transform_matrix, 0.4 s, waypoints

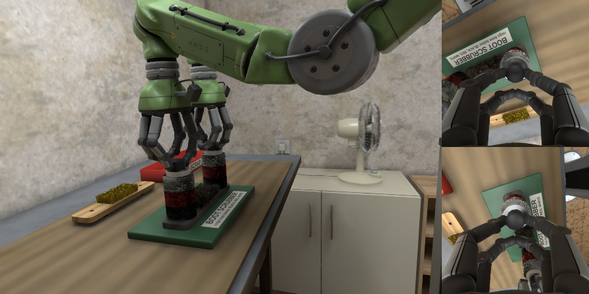R 423 -37 145, 1 1 -100, -97 26 0, 21, tips 18 -18 146, 18 19 146, -18 5 142, -18 -5 142. L 435 119 145, 0 -1 -100, 41 91 0, 21, tips 19 18 146, 18 -19 146, -18 -5 141, -18 5 141. Base. Camera 151 604 267, 34 -92 -18, -94 -34 -6
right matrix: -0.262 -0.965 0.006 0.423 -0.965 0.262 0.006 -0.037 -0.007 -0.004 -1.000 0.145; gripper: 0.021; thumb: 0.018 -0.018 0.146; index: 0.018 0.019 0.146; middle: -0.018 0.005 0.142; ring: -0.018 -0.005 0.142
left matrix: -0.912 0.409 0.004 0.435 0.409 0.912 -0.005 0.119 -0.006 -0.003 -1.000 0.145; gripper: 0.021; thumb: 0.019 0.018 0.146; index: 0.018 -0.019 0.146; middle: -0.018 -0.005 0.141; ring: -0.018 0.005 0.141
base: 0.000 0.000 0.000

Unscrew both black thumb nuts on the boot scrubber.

right matrix: 0.607 -0.795 -0.001 0.407 -0.795 -0.607 0.003 -0.040 -0.003 -0.001 -1.000 0.146; gripper: 0.006; thumb: 0.019 0.003 0.137; index: 0.018 -0.010 0.133; middle: -0.018 -0.009 0.135; ring: -0.018 0.009 0.135
left matrix: -0.905 -0.425 0.006 0.434 -0.425 0.905 -0.001 0.133 -0.005 -0.003 -1.000 0.147; gripper: 0.006; thumb: 0.019 -0.008 0.133; index: 0.018 0.018 0.125; middle: -0.018 0.015 0.129; ring: -0.018 -0.015 0.129
